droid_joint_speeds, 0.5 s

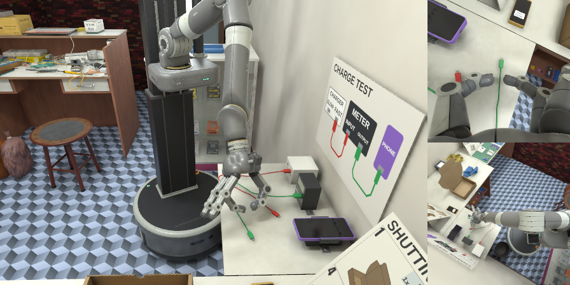R joints -19 54 -25 102 148 15 -52, 768 -47 55, 62 -13 -78, -7 -99 11, 17, tips 0 -21 158, 30 124 157, 0 19 160, -30 124 157. Torso joints 804. Base. Camera 1256 -398 644, -77 37 -52, 44 90 0

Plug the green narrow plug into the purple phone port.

[-0.05, 0.03, -0.06, -0.02, 0.02, -0.05, 0.12, 0.89, 0.000, 0.000, 0.000, 0.000, 0.000, 0.000, 0.000, 0.000, 0.000, 0.000, 0.000, 0.000, -0.001, 0.000, 0.000, 0.000]
